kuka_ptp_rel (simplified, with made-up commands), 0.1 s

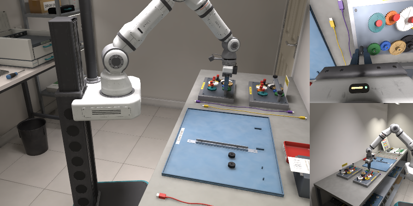R joints -9 40 98 0 42 29, 611 91 82, -1 0 -100, 33 94 0, 13. Torso joints 552. Base. Camera 174 -1234 615, 5 91 -42, 100 -5 0

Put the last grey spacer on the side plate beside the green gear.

PTP_REL {A1 0.01, A2 0.18, A3 0.10, A4 0.00, A5 -0.29, A6 -0.01}
GRIP(0.0)
